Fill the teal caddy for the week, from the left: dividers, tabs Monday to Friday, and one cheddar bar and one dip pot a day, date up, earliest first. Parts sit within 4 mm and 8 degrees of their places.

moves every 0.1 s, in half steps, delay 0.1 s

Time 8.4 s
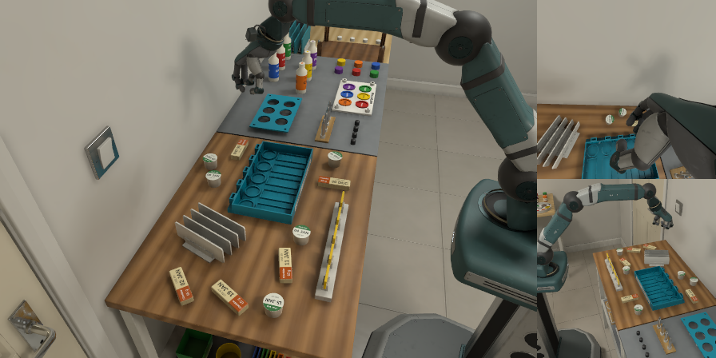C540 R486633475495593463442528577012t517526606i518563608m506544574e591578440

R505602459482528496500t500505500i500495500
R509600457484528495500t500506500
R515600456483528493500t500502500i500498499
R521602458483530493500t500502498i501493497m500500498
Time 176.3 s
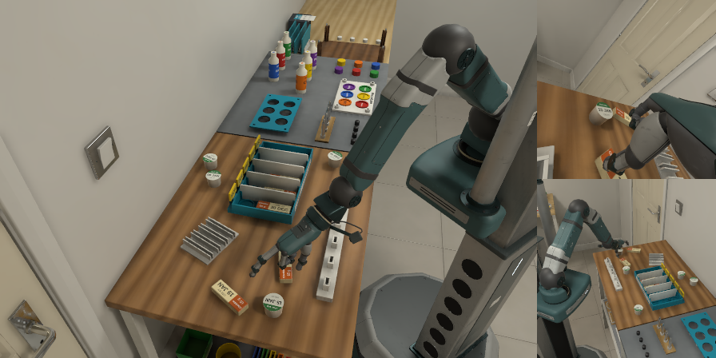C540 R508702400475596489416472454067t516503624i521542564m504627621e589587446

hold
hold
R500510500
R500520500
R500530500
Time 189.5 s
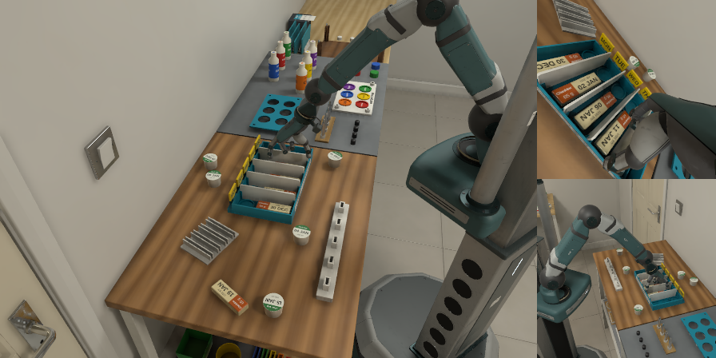C540 R519695507525597502404524516067t516503624i521542564m504627620e597575487

R470444421499488507500
R460472402498486510500
R458490391498484513500
R458494386498484513500
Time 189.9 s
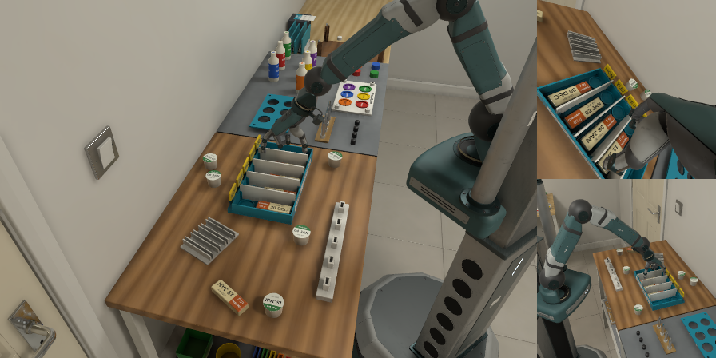C540 R512685491518598503402518507067t516503624i521542564m504627620e599573480

R458494386498484513500
R456496386496484514500
R457496385496484514500
R459496384495484512500
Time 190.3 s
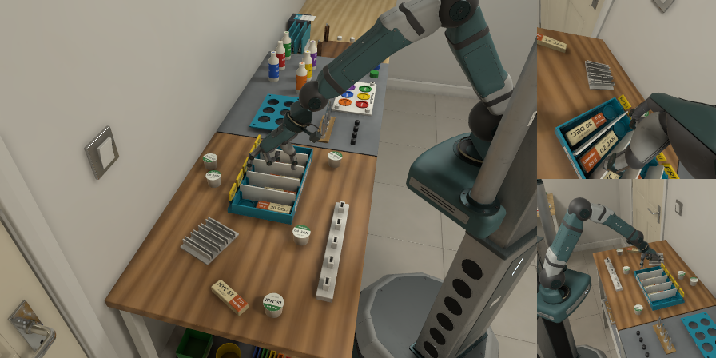C540 R503684469509600503401509495067t516503624i521542564m504627620e596575473

R460494385495484512500
R461496387496484514500
R461496387496484514500
R460496385495484512500
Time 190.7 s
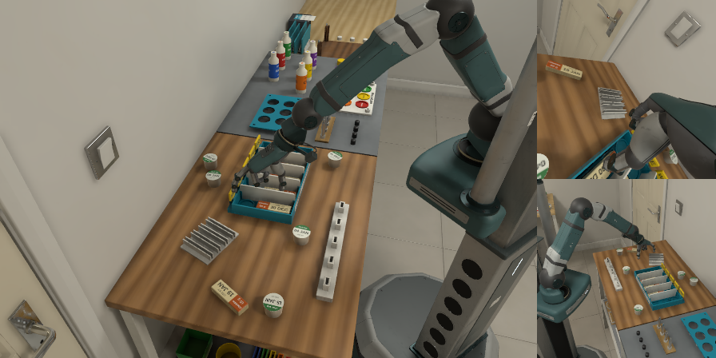C540 R494683446500600500401500483067t516503624i521542564m504627620e592578465

R460496385495484512500
R461494387496484514500
R461494387496484514500
R463494386496484514500
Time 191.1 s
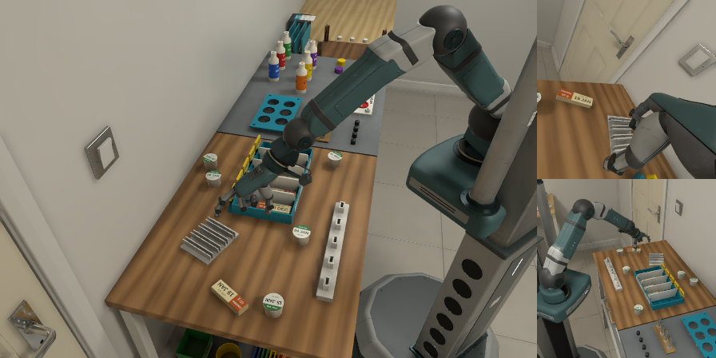C540 R486682423492600497404492472067t516503624i521542564m504627620e586585457

R461496387496486514500
R462496389496486514500
R462496389496486514500
R462496389496486514500
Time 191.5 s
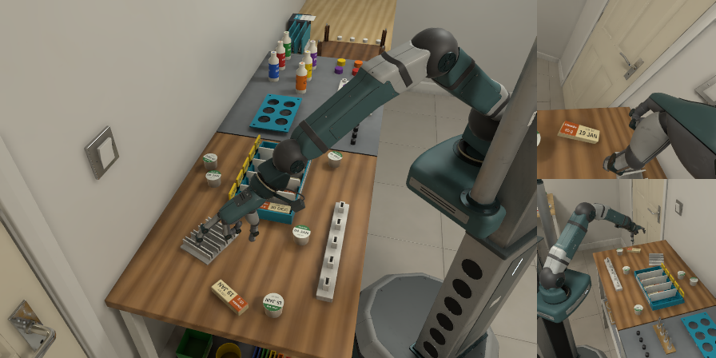C540 R477681400484599493409483462067t516503624i521542564m504627620e581594447

R463502391496486514500
R467514398496486514500
R475538423497490511500
R483562450497494506500
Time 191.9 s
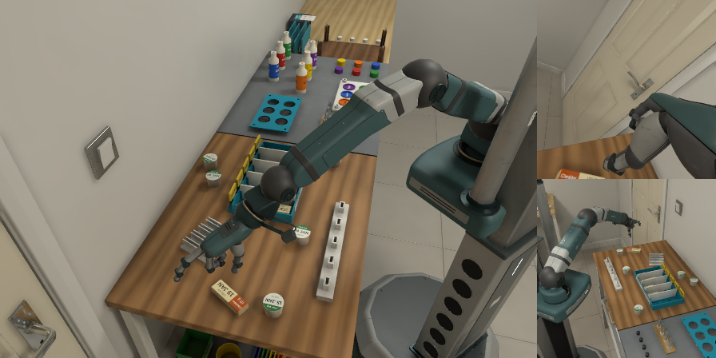C540 R469682378477597489415475454067t516503624i521542564m504627620e576608438

R491574478
R496574493
R500562500
R501546502
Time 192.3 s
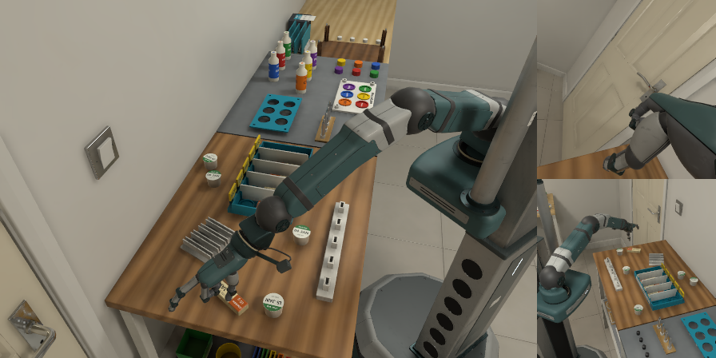C540 R468697374476596488416473453067t516503624i521542564m504627620e573618436

R501524502501500502500
hold
hold
R500500500500500500500
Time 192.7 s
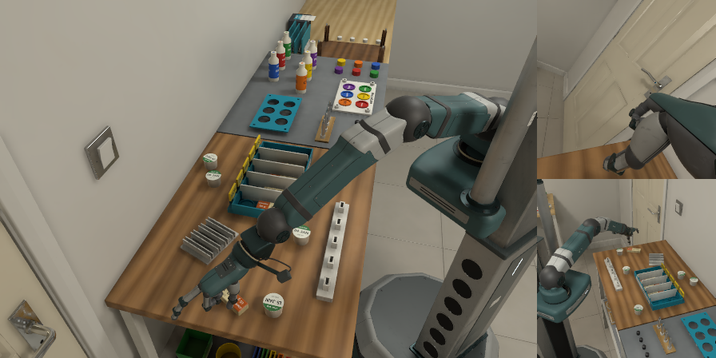C540 R468701374475596488417472452067t516503624i521542564m504627620e572619435

R500502500
R500508500
R500518500
R500530500
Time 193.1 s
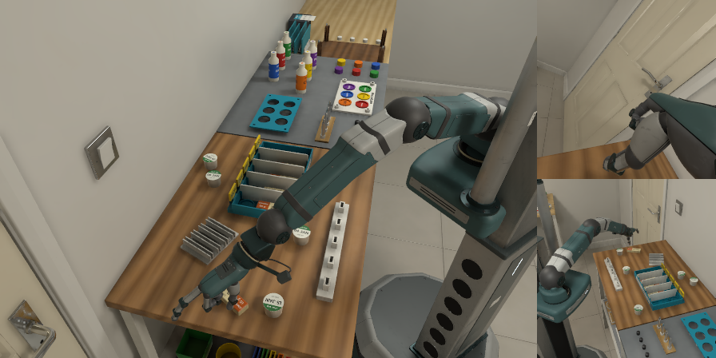C540 R468703374475596488417472452067t516503624i521542564m504627620e572621435

R500536500
R500534500
R501524502
R510512511
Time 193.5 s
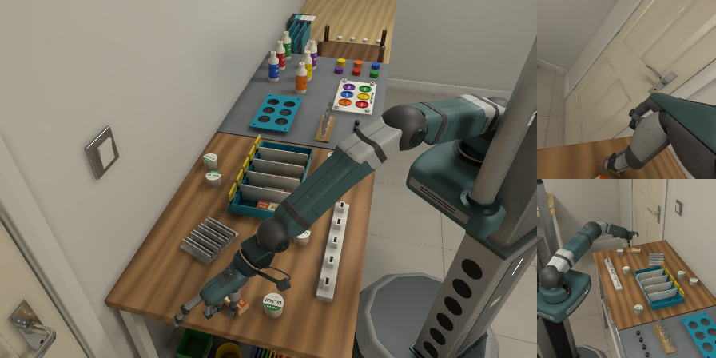C540 R468710374475596488417473452067t516503624i521542564m504627620e571625435

R522504520
R534498530500502500500
R540498538
R537500544500504500500
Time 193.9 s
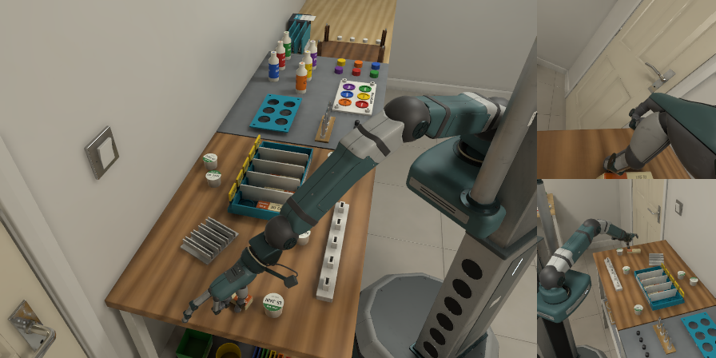C540 R473710379475596488416472453067t516503624i521542564m504627620e573617437

R531500549500504500500
R523500553500506500500
R515500555502506499500
R508500559502508499500
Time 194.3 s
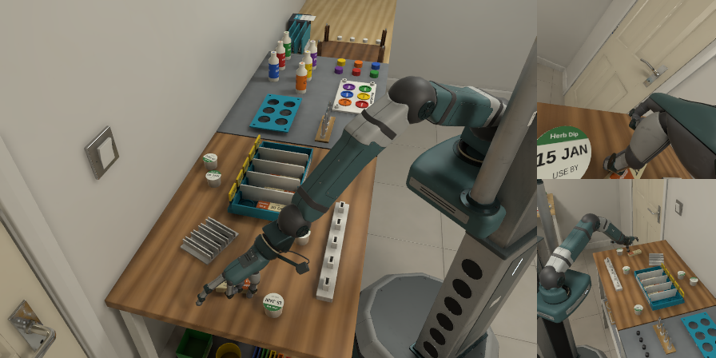C540 R479711390474596489415472456067t516503624i521542564m504627620e574609441

R501500558502508499500
R496498552500508500500
R495498541500506500500
R496486522
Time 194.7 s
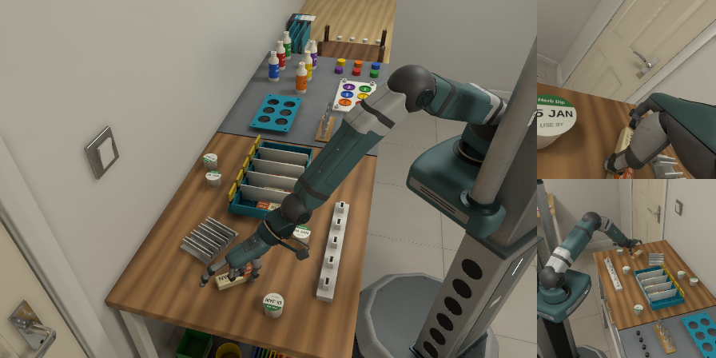C540 R478710400474596490412472461067t516503624i521542564m504627620e574606445

R499472507502500499500
R503464501507496496500
R505468504514492493500
R502480508522486491500
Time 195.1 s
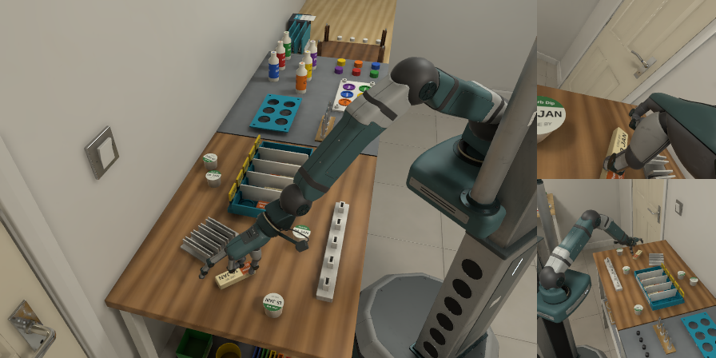C540 R479704402476597494413476457067t516503624i521542564m504627620e576602446

R502494512527482488500
R503502514529480487500
R503504514527480486500
R503506514523482488500
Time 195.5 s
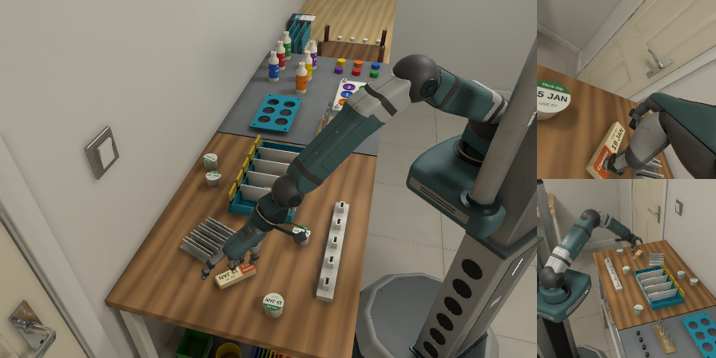C540 R479704405484598511418493443067t516503624i521542564m504627620e575602446

R504506512518486491500
R504502507511492494500
hold
hold
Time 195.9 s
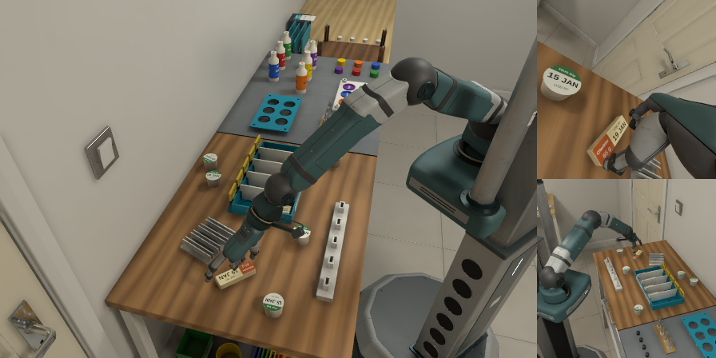C540 R480705407488598518422502437067t516503624i521542564m504627620e575603446

hold
R502506504496506497500
R505514506493512495500
R506526508493514495500
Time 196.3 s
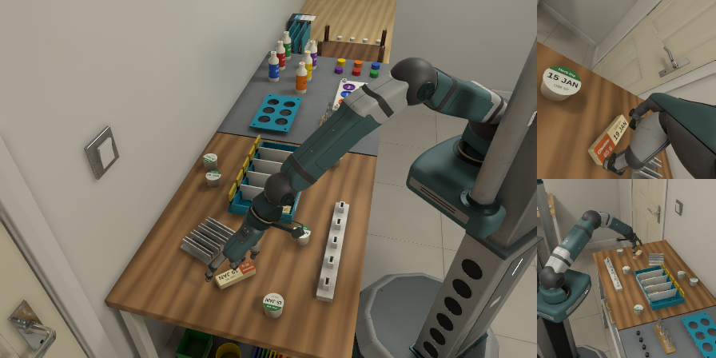C540 R481706407490598517420502440067t516503624i521542564m504627620e575604447

R505534506494510497500
R504536503
R503528501
R501516502
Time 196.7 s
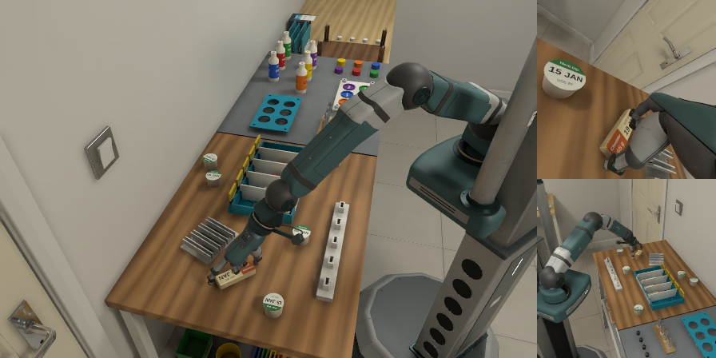C540 R481713408493599514417502444067t516503624i521542564m504627620e573607446

hold
R500500500
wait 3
Rt500504500m500489504
hold
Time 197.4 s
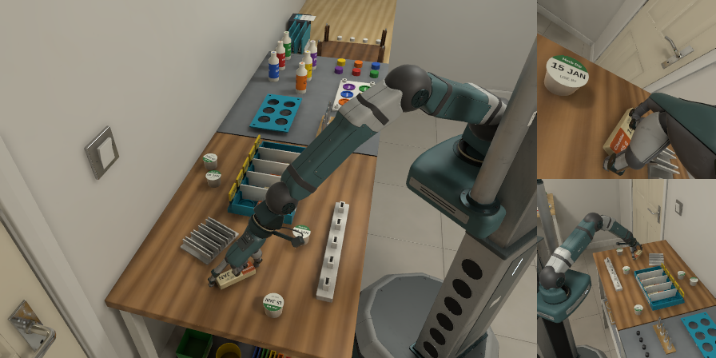C540 R482714408493599514417502444066t516503624i521542564m504627621e573607446

Rm500491503
Rm500496501
Rt500502500m500494501
Rt500504500m500493501
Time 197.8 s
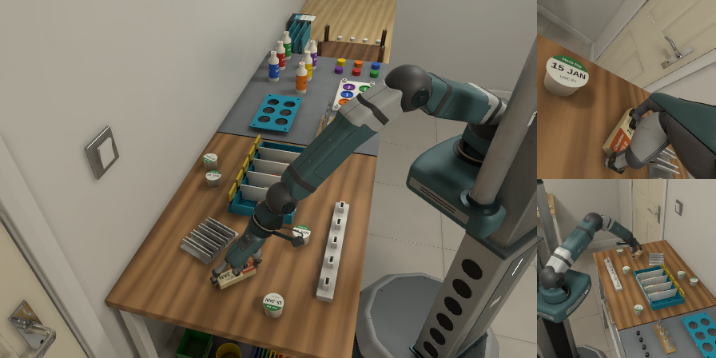C540 R482714408493599514417502444059t516505624i521542564m504617624e573607446

Rt500505501m500493501
Rt500507501m500493501
Rt499509501m500493501
Rt499511500m501493502
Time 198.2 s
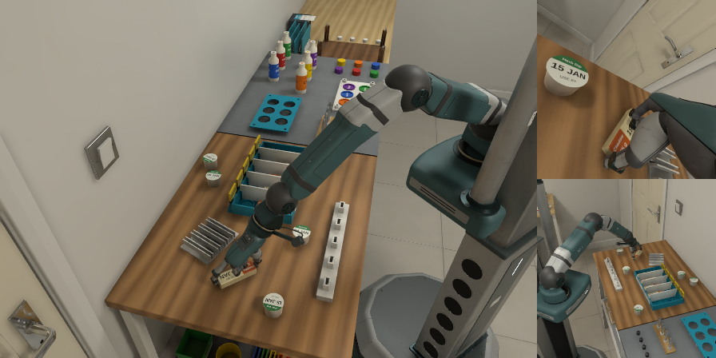C540 R482713408493599514417502444059t516505625i521542564m504615623e573607446

hold
hold
R500484500
R500464500
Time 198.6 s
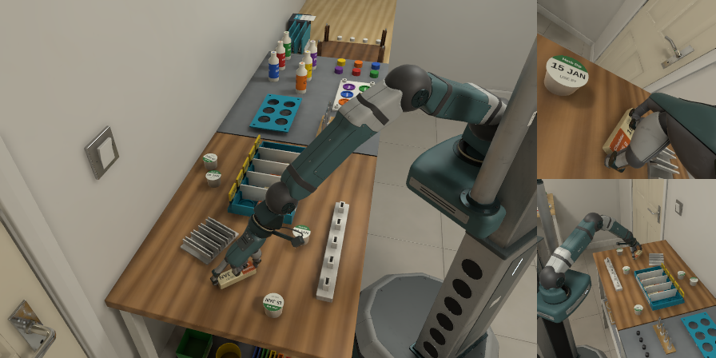C540 R482713408493599514417502444058t516506625i521542564m504616623e573607446

R500436500
R502416504
R507408521498504501500
R513414543497508499500
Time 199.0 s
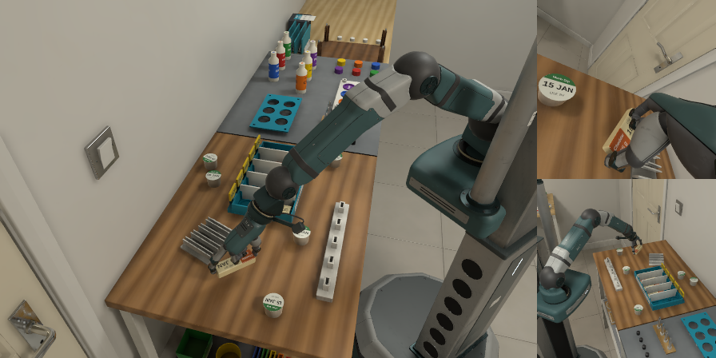C540 R482697409492599514417501445058t516506625i521542564m504616623e578598449

R522442572497514499500
R529470593499516498500
R533490609499518498500
R535496613499520498500
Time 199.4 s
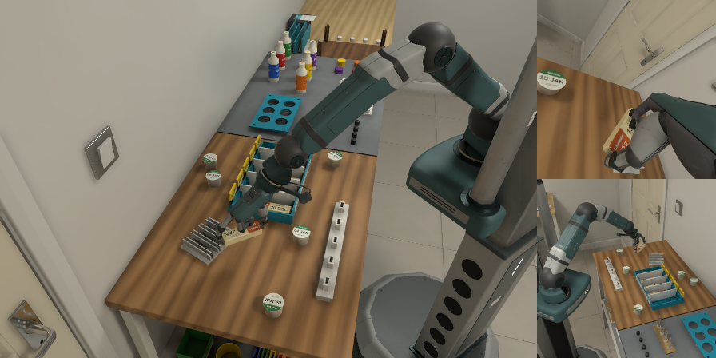C540 R487689427494599513411501454058t516506625i521542564m504616623e584586457

R535500615499522498500
R535500613499522498500
R533500614499522498500
R534498616500520500500
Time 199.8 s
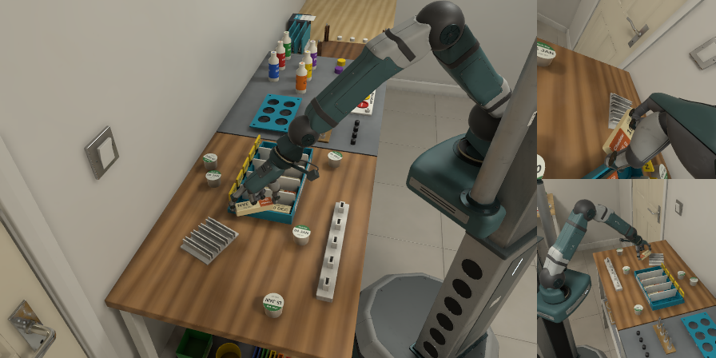C540 R495689449497599512405501468058t516506625i521542564m504616623e590580466

R534498616500520500500
R534498616502520499500
R534500616502522499500
R534500616502522499500
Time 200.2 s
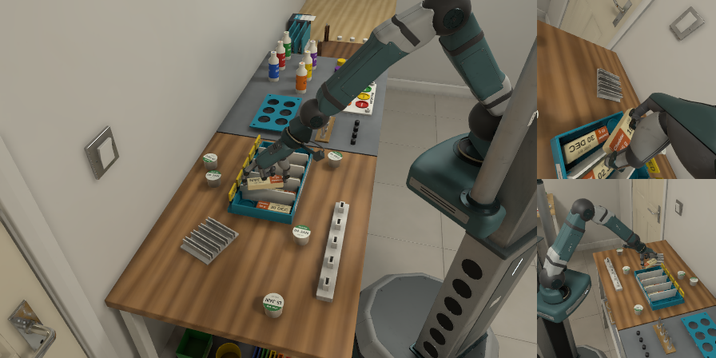C540 R502689472499599513402501483058t516506625i521542564m504616623e594576474

R535500615502522499500
R534500616502522499500
R534500616502522499500
R534500616502522499500
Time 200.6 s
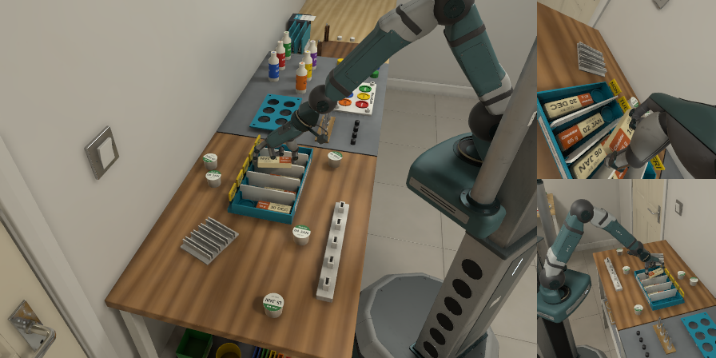C540 R509689495501599513400501498058t516506625i521542564m504616623e598574482

R535500615504522498500
R534500616504520498500
R532508608503520501500
R527520594503518501500
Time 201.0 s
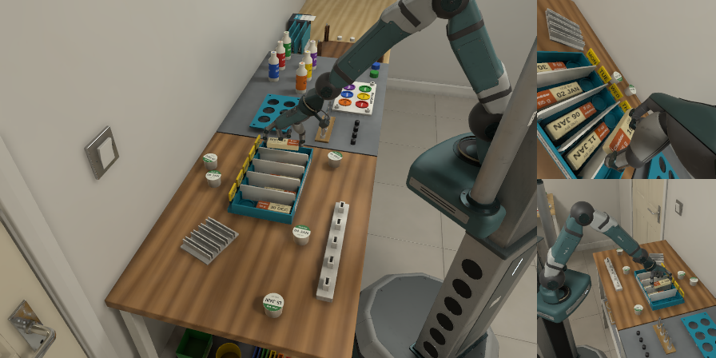C540 R515690517504599514401502513058t516506625i521542564m504616623e600573489

R518532560502510499500
R509536529
R503524510
hold
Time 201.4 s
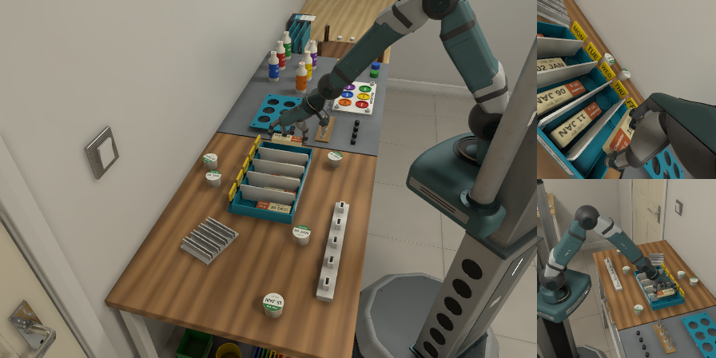C540 R518696525505599515402502518058t516506625i521542564m504616623e597576494

hold
hold
R501512497500500504500
R500524496502502508500
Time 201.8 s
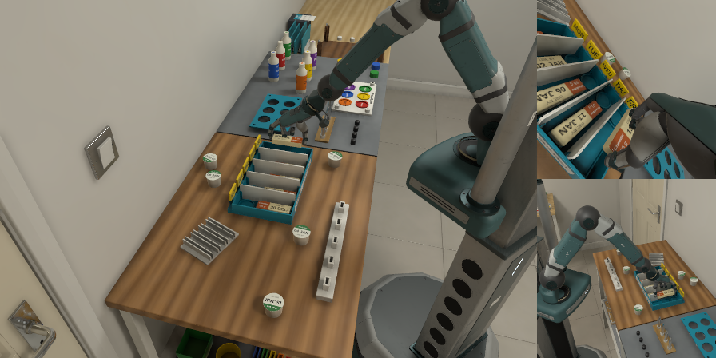C540 R518697525504599515402501518058t516506625i521542564m504616623e597576494

R500538496
R499546498502500504500
R500548500
R500542500
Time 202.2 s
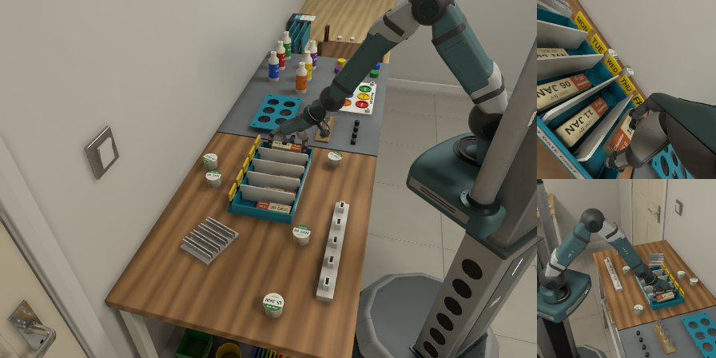C540 R518706525501599516402498518058t516506625i521542564m504616623e592581496

R502530499
R502520499
R500510500
hold
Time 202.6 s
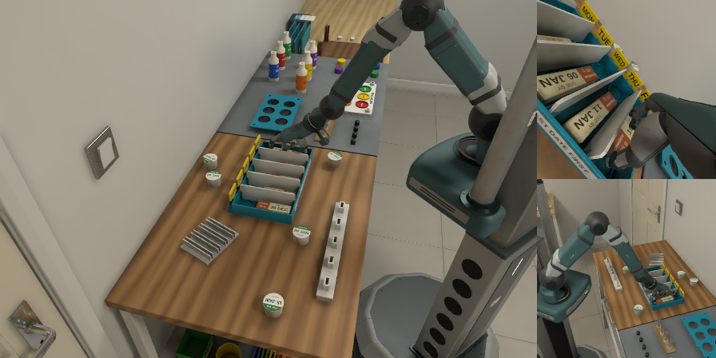C540 R518711524501599516402498518058t516506625i521542564m504616623e589584497

hold
hold
R500496500
R501494502
R501498502
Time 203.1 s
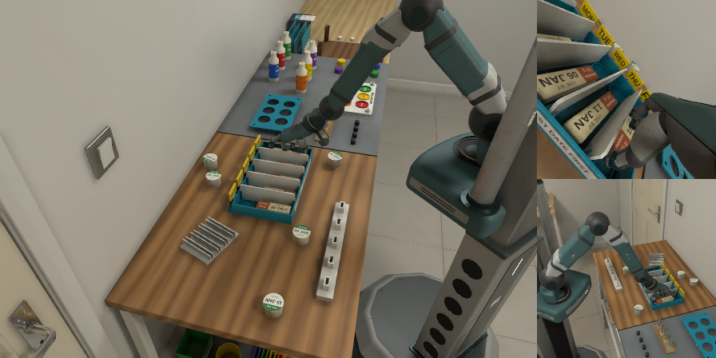C540 R517710525501599516402498518058t516506625i521542564m504616623e589583497

R503502501502498499500
R500504500
hold
hold
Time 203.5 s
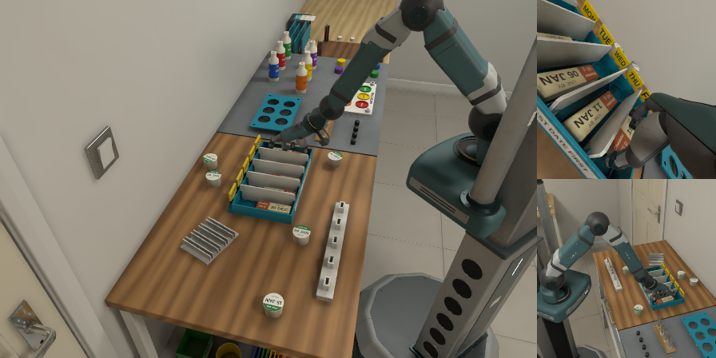C540 R518711525501599517402498518058t516507625i521542564m504616623e589584497

hold
Rt502495500m500512496
Rt502493500m500515493
Rt503491500m500515493
Rt500497500m500506498
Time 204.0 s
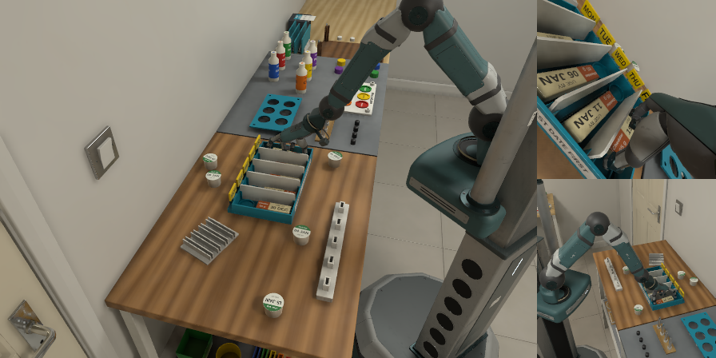C540 R518711525501599517402498517071t518500625i521542564m504630617e589584497

Rt499502500m500498502
Rm500495503
Rt499503500
Rm500498501
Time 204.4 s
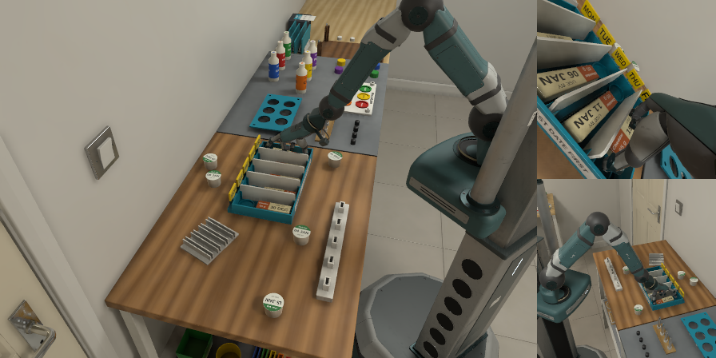C540 R518711525501599517402498517067t516503625i521542564m504627620e589584497

Rm500499501
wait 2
R500492500495500491500
R498486501492500481500
R495480503489500474500
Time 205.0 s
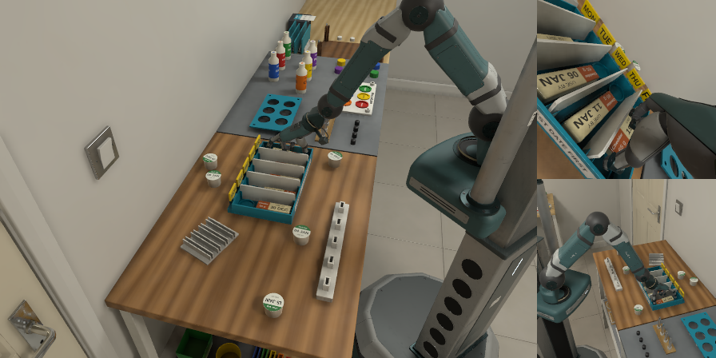C540 R518709525507599514402504518067t516503625i521542564m504627621e590583497

R495478503487502471500
R499478503489502474500
R506484499492500480500
R512492496495500487500
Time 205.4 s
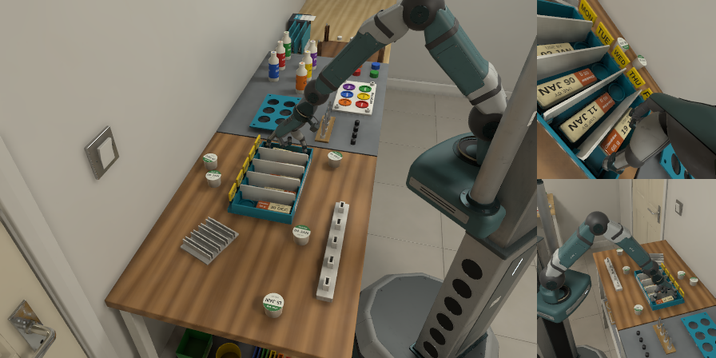C540 R518705525524597507404523517067t516503625i521542564m504627621e590583497

R516496496
R516500496
R518500495
R516500496
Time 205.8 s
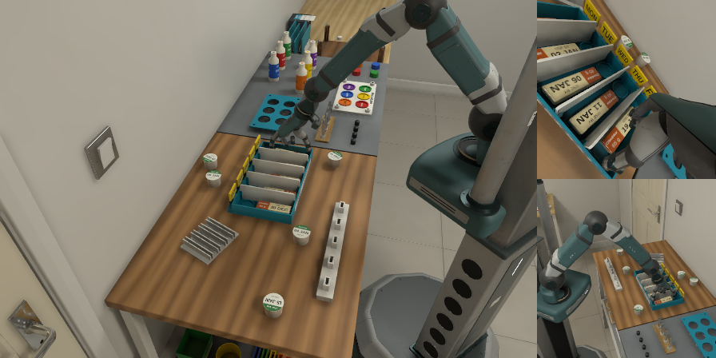C540 R522705524527596506405526517067t516503625i521542564m504627621e591582496

R516500496
R514500497
R512500496
R508500498
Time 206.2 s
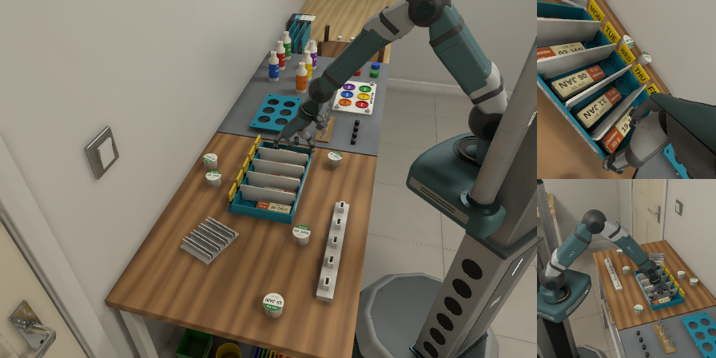C540 R524705523527596506405525517067t516503625i521542564m504627621e592581496

hold
hold
hold
R496494500
R492484502
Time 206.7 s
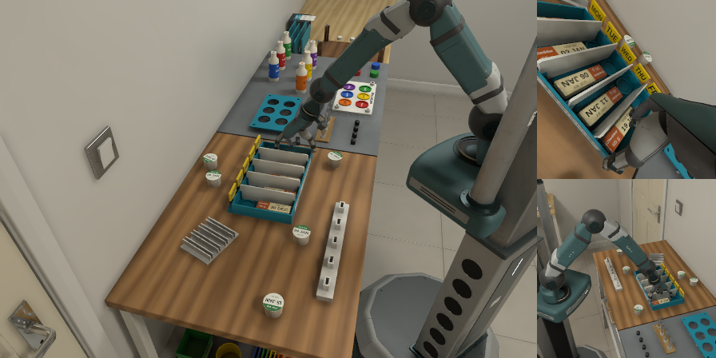C540 R525705523527596506405526517067t516503625i521542564m504627620e593580496

R492458502
R496432500
R487412498501500502500
R470410495500500504500
